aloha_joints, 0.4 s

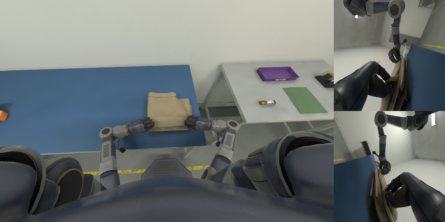R joints 68 -2 -32 78 78 -108 -141, 369 -145 267, 53 62 -58, -26 77 59, 0, tips 15 44 123, 21 59 127, 2 58 126, -13 50 121, -27 51 109. L joints 3 -8 16 82 87 -91 -140, 370 80 267, 54 -62 -57, 24 76 -60, 1, tips 13 -44 121, 16 -60 125, 4 -60 126, -13 -53 121, -28 -54 109. Torso joints 649. Base. Head -3 60. Camera 99 -3 905, 49 -3 -87, -5 -100 0
[0.053, -0.147, 0.274, 1.439, 1.511, -1.582, -2.446, 0.01, 0.013, -0.044, 0.121, 0.016, -0.060, 0.125, 0.004, -0.060, 0.126, -0.013, -0.053, 0.121, -0.028, -0.054, 0.109, 1.187, -0.032, -0.558, 1.354, 1.356, -1.884, -2.469, 0.00, 0.015, 0.044, 0.123, 0.021, 0.059, 0.127, 0.002, 0.058, 0.126, -0.013, 0.050, 0.121, -0.027, 0.051, 0.109, 0.649, 0.000, 0.000, 0.000, -0.051, 1.051]

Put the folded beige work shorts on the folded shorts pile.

[0.056, -0.170, 0.275, 1.448, 1.517, -1.587, -2.460, 0.00, 0.020, -0.072, 0.106, 0.020, -0.039, 0.117, 0.005, -0.048, 0.120, -0.013, -0.054, 0.122, -0.028, -0.054, 0.109, 1.197, -0.048, -0.541, 1.360, 1.333, -1.910, -2.482, 0.00, 0.020, 0.075, 0.105, 0.019, 0.034, 0.115, 0.004, 0.046, 0.120, -0.013, 0.050, 0.122, -0.027, 0.051, 0.109, 0.649, 0.000, 0.000, 0.000, -0.051, 1.051]
